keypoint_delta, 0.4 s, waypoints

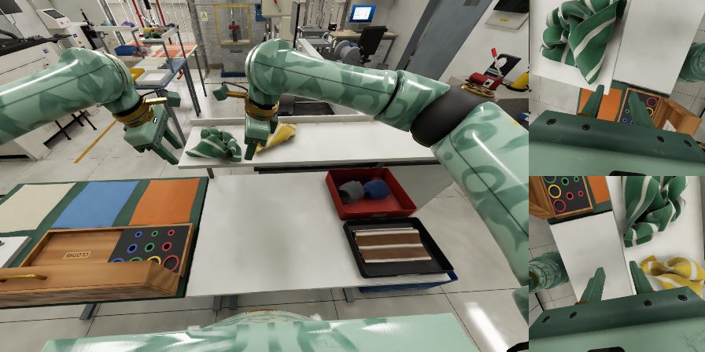R -41 301 372, -25 96 15, -3 -16 99, 44. L -242 312 367, 19 96 19, 7 17 -98, 44. Base. Head -3 48. Camera 688, 0 74 67, 100 0 0

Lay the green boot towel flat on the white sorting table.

R489495508499499499499500499 L491495508499500498499501498 B500500500 E499500
